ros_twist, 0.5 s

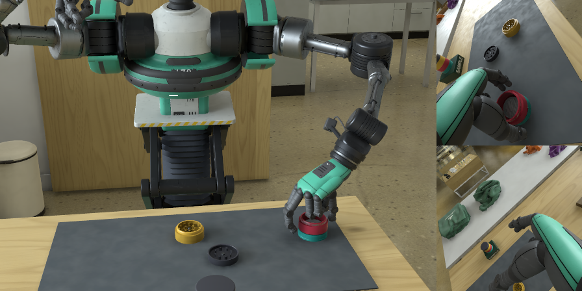R 490 -150 456, 55 65 -52, 65 -73 -22, 96, tips 15 -12 123, 24 105 124, 6 106 125, -10 40 66, -22 39 60. L 546 249 31, -1 1 -100, -28 96 2, 80, tips 15 1 124, 24 -94 125, 6 -94 125, -10 -40 62, -22 -39 56. Camera 1527 -17 590, -93 7 -36, 8 100 -1

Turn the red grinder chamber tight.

right_twist: {linear: {x: 0.000, y: 0.000, z: 0.000}, angular: {x: 0.00, y: 0.00, z: 0.00}}
right_gripper: {position: 0.096}
right_thumb: {thumb_x: 0.000, thumb_y: 0.000, thumb_z: 0.000}
right_index: {index_x: 0.000, index_y: 0.000, index_z: 0.000}
right_middle: {middle_x: 0.000, middle_y: 0.000, middle_z: 0.000}
right_ring: {ring_x: 0.000, ring_y: 0.000, ring_z: 0.000}
right_little: {little_x: 0.000, little_y: 0.000, little_z: 0.000}
left_twist: {linear: {x: 0.002, y: 0.000, z: 0.000}, angular: {x: 0.01, y: -0.01, z: 1.44}}
left_gripper: {position: 0.080}
left_thumb: {thumb_x: 0.000, thumb_y: 0.000, thumb_z: 0.000}
left_index: {index_x: 0.000, index_y: 0.000, index_z: 0.000}
left_middle: {middle_x: 0.000, middle_y: 0.000, middle_z: 0.000}
left_ring: {ring_x: 0.000, ring_y: 0.000, ring_z: 0.005}
left_little: {little_x: 0.002, little_y: 0.000, little_z: 0.001}
